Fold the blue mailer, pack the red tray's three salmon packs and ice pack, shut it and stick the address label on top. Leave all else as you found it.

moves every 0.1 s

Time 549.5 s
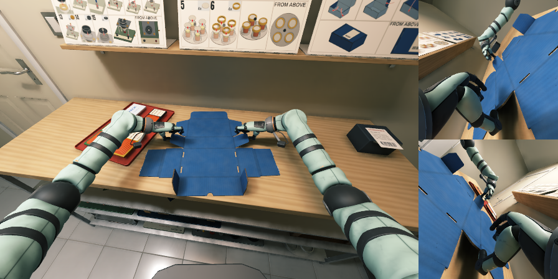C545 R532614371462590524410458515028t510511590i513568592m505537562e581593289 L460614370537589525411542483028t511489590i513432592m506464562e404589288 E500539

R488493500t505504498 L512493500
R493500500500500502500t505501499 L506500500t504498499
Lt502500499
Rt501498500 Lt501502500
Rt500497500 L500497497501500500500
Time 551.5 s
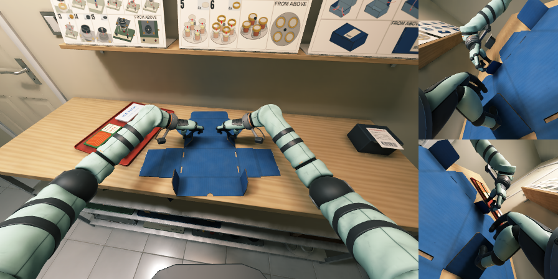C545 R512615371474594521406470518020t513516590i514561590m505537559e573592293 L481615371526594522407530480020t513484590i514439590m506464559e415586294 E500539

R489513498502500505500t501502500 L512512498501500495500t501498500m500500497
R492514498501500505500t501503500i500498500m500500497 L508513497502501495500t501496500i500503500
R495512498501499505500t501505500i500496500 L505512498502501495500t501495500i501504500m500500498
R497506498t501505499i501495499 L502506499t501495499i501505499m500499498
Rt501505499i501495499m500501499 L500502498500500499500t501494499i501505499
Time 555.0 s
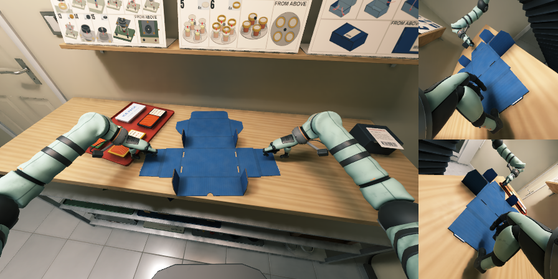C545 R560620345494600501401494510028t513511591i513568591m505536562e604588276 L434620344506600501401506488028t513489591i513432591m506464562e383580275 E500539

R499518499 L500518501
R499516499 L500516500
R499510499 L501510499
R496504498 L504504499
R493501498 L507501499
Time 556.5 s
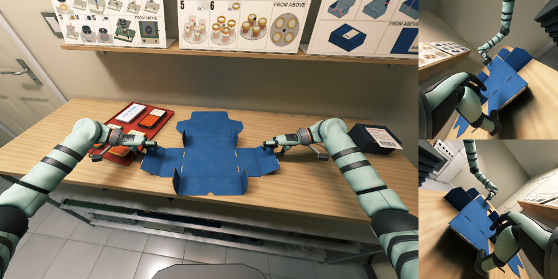C545 R553611346458591505410458509028t512512590i513567591m505536562e602594274 L441611345542590506410543490028t511488590i513432591m506464562e385587273 E500539

R486493500t502507497 L514493500t502494497
R492501501
Rt502499500 Lt502501500
R497502500500500502500t501496501 Lt502503501
Rt501495501 Lt502505501
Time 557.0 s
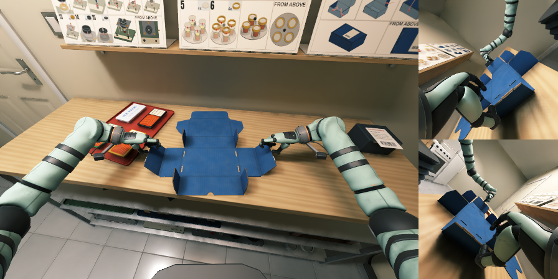C545 R551610346456589505411455509023t513517588i513567591m505536562e601594274 L443610345544589506411545490023t512483588i513432591m506464562e385588273 E500539

R501503500499500498500t501494501 L500503500499501502500t502505501
R509503501499500492500t501494501 L493503501499501507500t503506501
R515505501499500488500t501494501 L487505501498500512500
R516508499498500487500 L485508500498500514500t501503500
R516512498499500486500t499499500 L485512498499500514500t499501500
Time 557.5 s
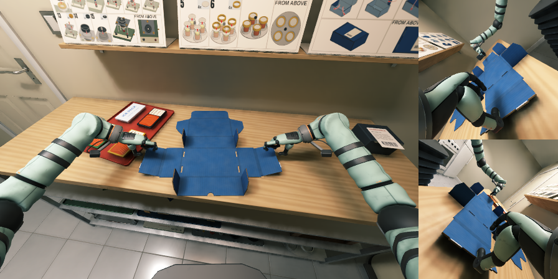C546 R558614345473596503404473510029t514510591i513567591m505536562e604590274 L437614345527596503404527489028t515489590i513432591m506464562e384583273 E500539

R515515498499500485500 L485515498499500514500t498500500
R512512499499500488500t499501500 L488513498499500512500
R506506499 L494506499
hold
hold
hold
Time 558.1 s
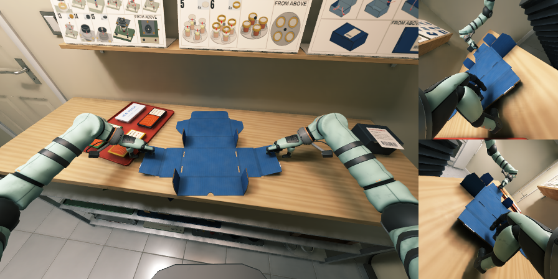C545 R562619345486599502402486510028t513511591i513567591m505536562e605588274 L432619345514599502402514489028t513489590i513432591m506464562e383581274 E500539

R495505499500500499500 L504505498500500501500
R490510500 L509510498e505503503
R488508500 L513508499
R488503499 L515503499500500499500
R489497498500500502500 L514493498500500497500
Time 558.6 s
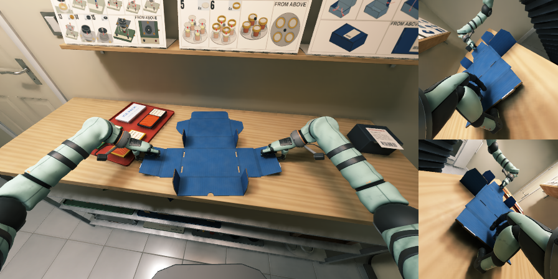C545 R558623346487599501401487510028t513511591i513567591m505536562e603591275 L437623345514599501402514489028t513489590i513432591m506464562e385583275 E500539

R491491498500500504500 L512483499501500495500
R491487499500500504500 L512480499501500495500
R491485499501500503500 L513481499500500496500
R490485499501500503500e496501504 L513485499t500497500i500503500
R489485499500500503500 L512489499500500500500t500494499i500505499m500500498
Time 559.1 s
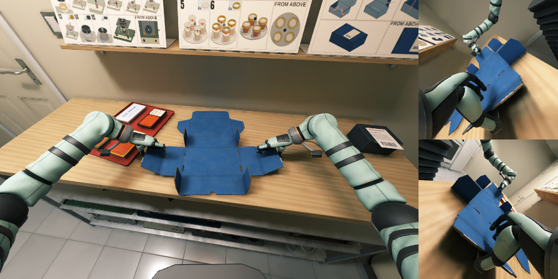C545 R552617346481598502402480510028t513511591i513567591m505536562e602591276 L444614345521598502403521489028t513489590i513433591m506464562e385582277 E500539

R488487499 L511492499500500502500t501492499i501507498m500500497
R486489499500500499500 L511494498500500503500t501496499i501504499
R485492498500500497500 L511495498500500504500t500496500i500503500m500500497
R484493499500500496500 L511496499500500506500t500499500i500500501m500500497
R483495499500500494500 L511498499499500506500t500497500i500501500
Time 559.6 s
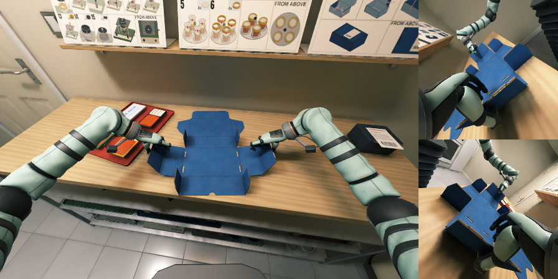C545 R545612346483599502402483510029t513511591i513567591m505536562e600589279 L450612345513599502402514489019t513484590i514439590m506464558e387579280 E500539

R483498499499500493500 L511499499499500506500t501499500i500499500m500500497
R483500499499500493500t501501499 L511500499499500506500t500498500i500501500
R483501499499500493500 L511501498500500506500t501500500i500499500m500500498
R483502499500500493500 L512502498500500505500t500498500i500501500m500499498
R486502499500500495500 L509502499500500504500
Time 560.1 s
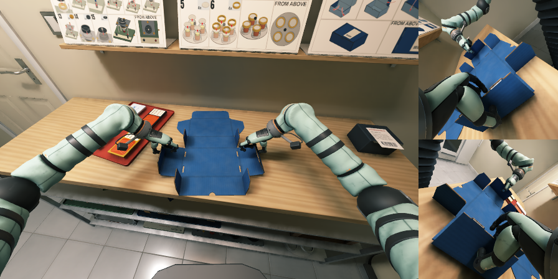C545 R537612345496600500401496510028t514511591i513567591m505536562e596586285 L455612344503600501401503489019t513483590i514439590m506463555e391577285 E500539

R502500498500500502500 L495500499500500498500t501494499i501507499
R520497499501500508500 L479497498501500492500t501491498m500500499
R529498499502500511500t499500499 L472500498501500489500t501491498i501506499
R529502498501500511500t499500500 L472503499501500489500t501493498i501504499
R518503499 L483503499501500494500t501495499
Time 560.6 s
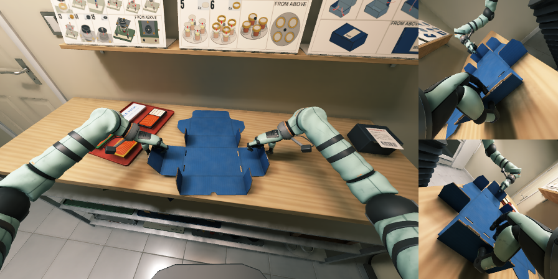C545 R544613345484599501402484510028t513512590i513567591m505536562e600589279 L446614344515599502402516489007t514475589i515447589m506463553e386580278 E500539

Lt500496499i500503500
R501499499500500500500 Lt500496499i500503500
Lt500496499i500504500
R502496499 Lt500505502i500499502m500501510
R513483500500500499500t500499500 L500498497t500505502i500502503
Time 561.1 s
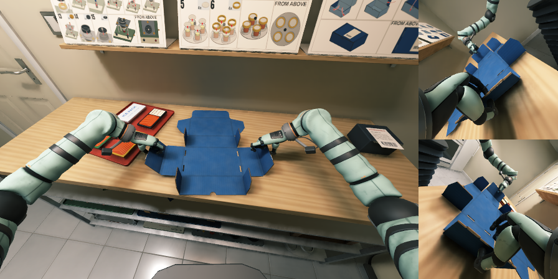C545 R546613345483599501402483510028t513511590i513567591m505536562e601589279 L445614344517599502402517489002t515472589i516451590m506463555e385581277 E500539

R520468501500501497500e509482505 L500498497500499500500i500502502
R503461503500502497500 L500498497i500504501
R480462504499502497500 L499499497500499500500i500505500
R462471505499502496500 L499499497i501505500
R452484505500501497500 L499499497500499500500t500497499i500502498m500500499
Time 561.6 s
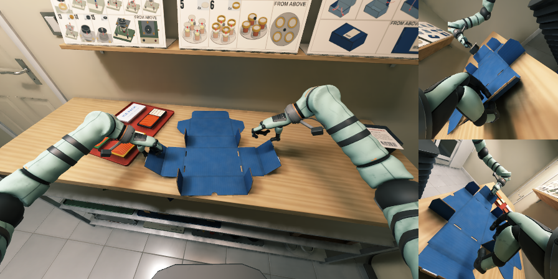C545 R542596348489599501401489513029t513511591i513567591m505536562e601579286 L445614343516599502402517488004t515476590i516456592m506464563e384581276 E500539

R449497505500501497500 Lt501493498i501503497m500500498
R449508505500502497500 Lt501491497i501505496m500500497
R452519504500502498500 Lt501492497i501506497
R457528503500502498500 Lm500500497
R464536502500502497500 Lt500493497i501507497
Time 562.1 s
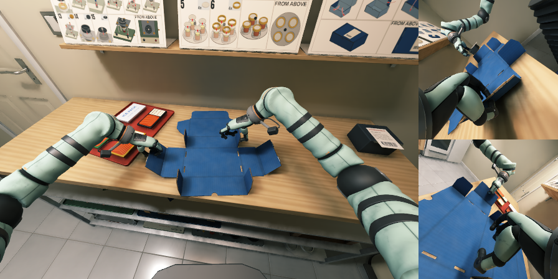C545 R516603351495600500401495516029t513511591i513567591m505536562e585581295 L445614343517599502402517487000t515472590i516457591m506464559e384581276 E500539

R471541501501502497500e471522500 Lt500492497m500500497
R481540500501501498500 Li501507496
R489535499500501498500
R496526499 Lt501492497m500500497
R499517499
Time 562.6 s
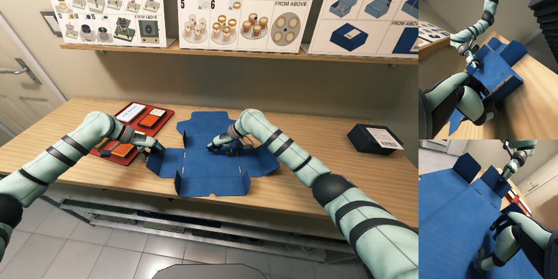C545 R507622351500600499402500518029t513511591i513567591m505536562e575590294 L445614343517599502402517487000t514472590i516458591m506464556e384581276 E500539

R500514499
R501513499
R501507499501500500500 Lm500499499
hold
hold
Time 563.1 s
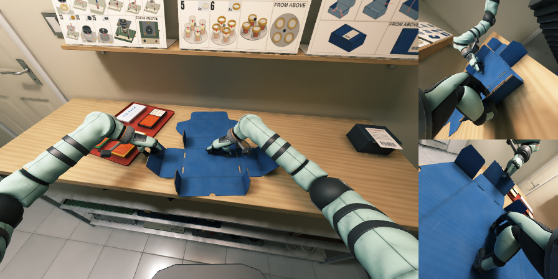C545 R506626353500600500402500518028t512511590i513568591m505536562e573592294 L445614344517599502402517487000t514471590i516458591m506463553e384581277 E500539

Rt501500500 L505488501500500503500
L511476501499500507500
R502507499 L517471500498500510500
L522470500498500511500
Ri499499501 L528470501499500511500
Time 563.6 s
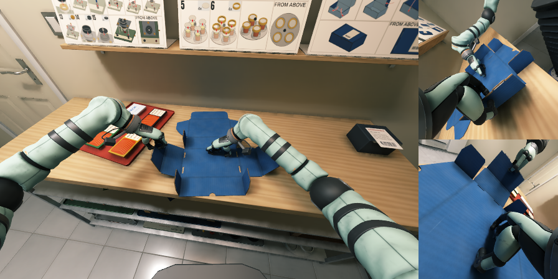C545 R506626352500600500402500518028t513511590i513568591m505536562e574591294 L451603344503600500401503487000t514471591i516458591m506462553e387572284 E500539

L534473501499500511500
L538478501499500512500t502491496i502508496
Rt501499501 L541484501498500511500
L543490501499500511500
L538495501499499510500t501494497i501506495
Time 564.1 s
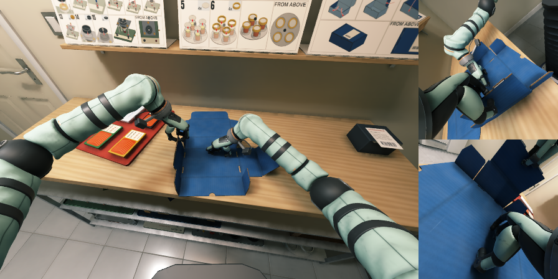C545 R506626352500600500402500518028t513511591i513568591m505536562e574591294 L471595344481598497403481487000t515470591i516458592m506462553e402560299 E500539

L508497500500495502500t500498499i500502498
Rt500499500i500499501 L478498499502491494500t500501500i500499500
L466501498502489491500t500502500
L470503497502488492500t500500499
L490495487502486494500t500501500
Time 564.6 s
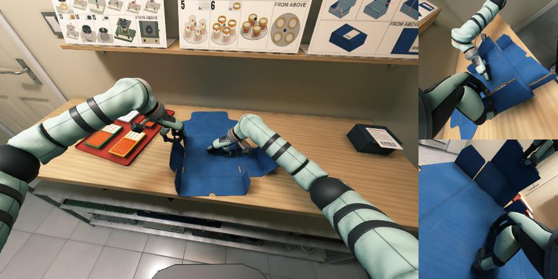C545 R506626352500600501402500518028t513511590i513567591m505536562e574592294 L464595343488599497405488471000t514471591i516457593m506462553e394562293 E500539

L511485476502485497500t500504500i499496500
Ri499500502 L522487471501484498500t500510500i498486499m500501504
L527495471501484498500t499516499i497482499m500500505
L530501473502484498500t498521499i497482499m500500505
L531504475502483498500t499516500i498487500m499500505e514503510
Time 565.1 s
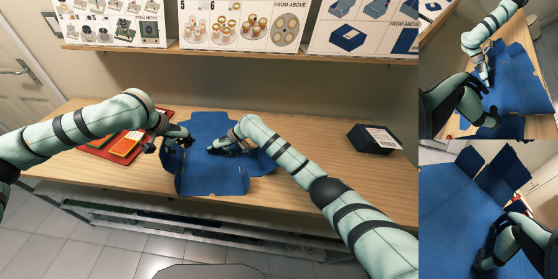C545 R506626353499600500402499518028t513511590i513567591m505536562e574592294 L475592329494600499418494443023t513487591i514440592m506463558e391559292 E500539

L532507477501483498500t499505500m499501504e520506514
Rt501499501 L534510479501483498500t500497499e527507517
L534513481502483498500t500495499m500500502
L534515483502484498500
L533519485502484497500
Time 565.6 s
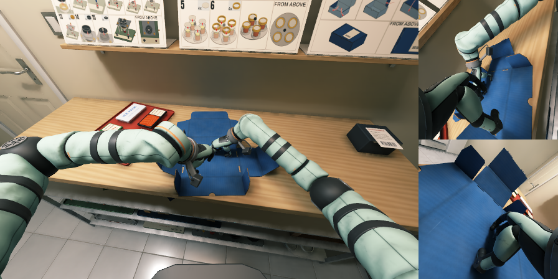C545 R506626352499600500402499518028t513511591i513567592m505536562e574592294 L494598318497600501440499420029t513490591i513433592m505463562e406562301 E500539

Rt500499501i500500501 L532522488502483497500
L529526491502483498500
Ri500501501 L526530493502483498500
L519535496502484498500
L511536498502485498500
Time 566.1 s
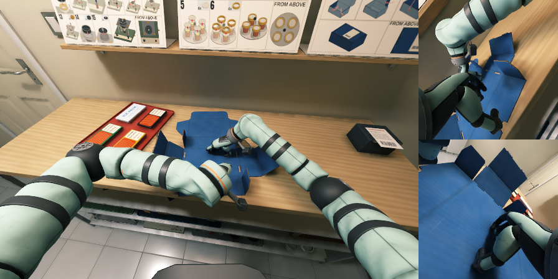C545 R506626352499600500402499518028t513511591i513568591m505536562e573592294 L508614314500600504468504405029t513489591i513432592m505463563e427573304 E500539

Rt499499501 L504523499501490499500
hold
L500500500
R501507499t499498500i500500501
L499500500
L496508499501501499500
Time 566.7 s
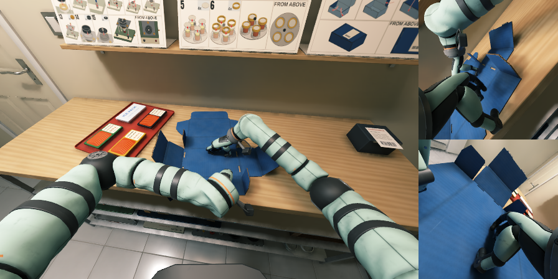C545 R506626352499600500402499518028t513511590i513568591m505536562e573592294 L510621313501600505477505403029t513489591i513433592m505463563e430578303 E500539

L495515499
L496515499
L499510500
L500505503
Rt500498501 L500502507
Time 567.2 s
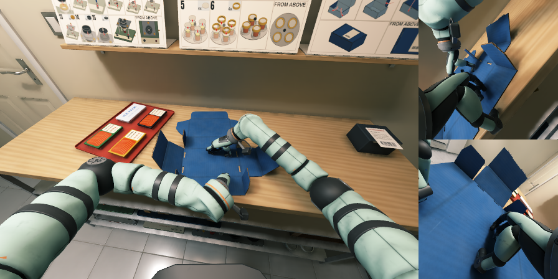C545 R506626353499600501402499518028t512511590i513567591m505536562e573592294 L508626313502600506476507403029t512489590i513433591m505463563e428581301 E500539

L500502510i500499500
L500502510501500500500
Rt501498500 L499500507508500498500t501499500i500498500
Rt501498500 L499497504515500496500i500499500
L499495503518500496500t500496499
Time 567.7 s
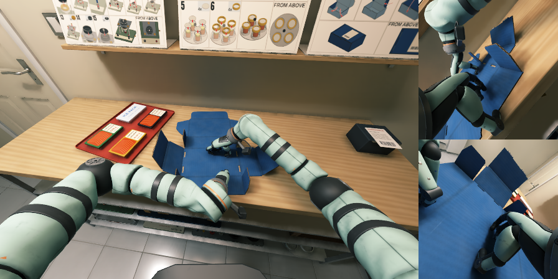C545 R506626353499600501402499518028t512511590i513567591m505536562e573592295 L508625317505599517476517404032t514492591i513432591m505463563e427582301 E500539

Rt502498500 L500493503518500496500t499495499e499507496
L500490502519500495500t497494499e500505497
L499487502518499495500t497494498i500501500e500506497
Rt504498501 L499484504513498497500t496494498e501505497
Ri500501501 L499482507508496498500t496498499i500503500e502502499
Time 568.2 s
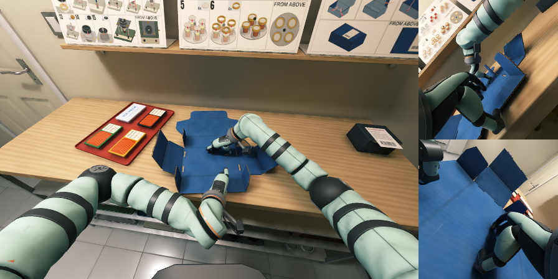C545 R506626353499600501402499518028t511511590i513568591m505536562e573591294 L508619317511588545480547414029t515489591i513432591m505463563e427586298 E500539

Rt504498500 L499484508502496500500t498498500i500503500
L499486507496496501500t501496500i501506499m500500498
Rt504498500 L499488507492497501500t501499500i500502500m500500499
Ri499501501 L498490508489497502500t501496500i501505501m500500501
Rt505499500 L498493510487496502500i500504501m500500501
